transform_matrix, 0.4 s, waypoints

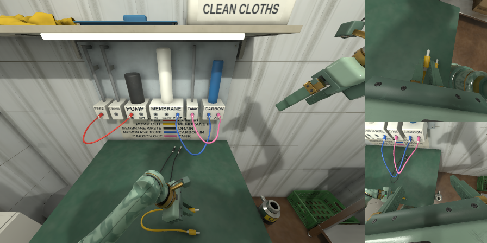R 426 -306 486, 52 20 -83, 34 -94 -1, 110. L 330 -25 91, 2 -59 -80, -100 -4 0, 13. Base. Head 0 33. Camera 129 0 620, 84 0 -55, 0 -100 0
right matrix: 0.785 0.340 0.518 0.426 0.277 -0.941 0.196 -0.306 0.554 -0.011 -0.833 0.486; gripper: 0.110
left matrix: 0.030 -0.999 0.022 0.330 -0.803 -0.037 -0.595 -0.025 0.595 0.000 -0.804 0.091; gripper: 0.013
base: 0.000 0.000 0.000
head: 0.000 0.577

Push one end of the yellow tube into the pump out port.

right matrix: 0.785 0.339 0.518 0.426 0.277 -0.941 0.196 -0.307 0.554 -0.011 -0.833 0.486
left matrix: 0.356 -0.900 0.251 0.353 -0.727 -0.435 -0.531 -0.002 0.588 0.006 -0.809 0.206; gripper: 0.000
